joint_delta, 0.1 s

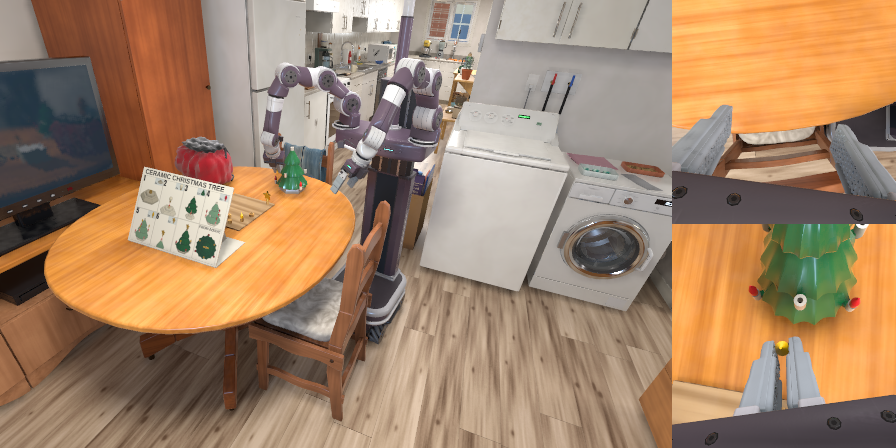R joints 36 50 22 97 -47 39 -15, 249 -454 158, -49 -20 -85, -39 92 0, 12. L joints -8 26 38 78 41 42 57, 486 32 285, 2 -44 -90, -99 14 -9, 94. Torso joints 829. Base. Camera 1571 571 822, -77 -40 -50, -49 87 6

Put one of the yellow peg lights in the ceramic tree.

R535486517523509487527488 L500501500499500500500500 B500500500
